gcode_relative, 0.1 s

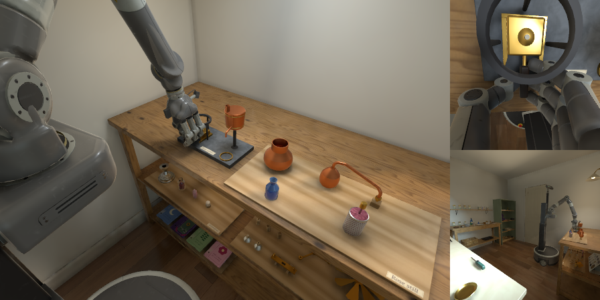R 558 59 50, 9 -12 -99, -21 -97 10, 8, tips 0 -18 176, 30 13 178, 0 13 178, -30 13 178. Camera -56 -449 572, 70 39 -60, 48 -87 -1

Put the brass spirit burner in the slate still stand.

G91 G1 X-0.5 Y0.3 Z-0.5 A0.0 B0.2 C-0.1 S8.9
M100 (thumb) 0.0 -19.2 8.0
M100 (index) 0.0 11.3 3.6
M100 (middle) 0.0 15.0 5.0
M100 (ring) 0.0 10.8 3.2
